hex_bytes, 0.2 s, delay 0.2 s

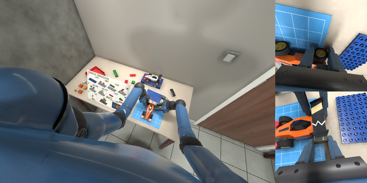R 170 866 407, -60 76 26, 40 0 91, 37. L 84 871 445, 32 94 -14, 41 0 91, 37. Base. Camera 892, 0 83 55, 100 0 0

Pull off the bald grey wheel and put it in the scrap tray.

7D17FD7C17F37D7801FE9800800800800800800FF0800800800
